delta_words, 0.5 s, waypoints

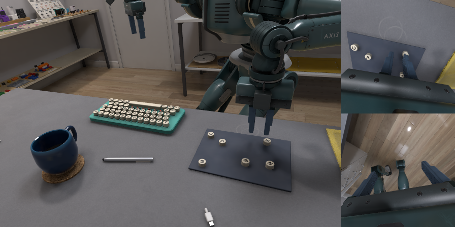R -157 198 984, 0 100 0, -41 0 91, 110. L 178 338 450, 0 100 0, 92 0 -40, 23. Base. Camera 385, -5 52 85, 99 10 0

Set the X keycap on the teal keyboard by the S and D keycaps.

R right 0 L right 18 down 8 near 10 tipaway 0 B500500500
